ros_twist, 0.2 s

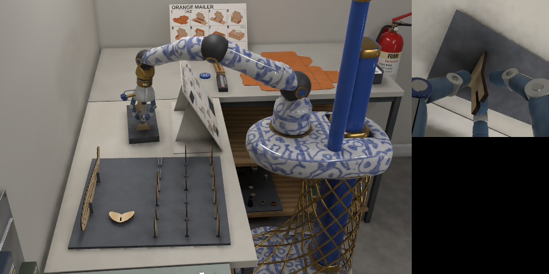R 618 -164 80, 10 -1 -99, 6 -100 2, 24, tips 0 -20 146, 17 10 147, -17 10 146. Base. Camera 518 1509 1030, -8 -84 -53, -100 9 1

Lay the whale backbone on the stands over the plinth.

twist: {linear: {x: 0.000, y: 0.005, z: 0.118}, angular: {x: 0.00, y: 0.00, z: 0.00}}
gripper: {position: 0.026}
thumb: {thumb_x: 0.000, thumb_y: -0.008, thumb_z: 0.003}
index: {index_x: 0.007, index_y: 0.005, index_z: 0.000}
middle: {middle_x: -0.011, middle_y: 0.006, middle_z: 0.003}
cmd_vel: {linear: {x: 0.000, y: 0.000}, angular: {z: 0.00}}
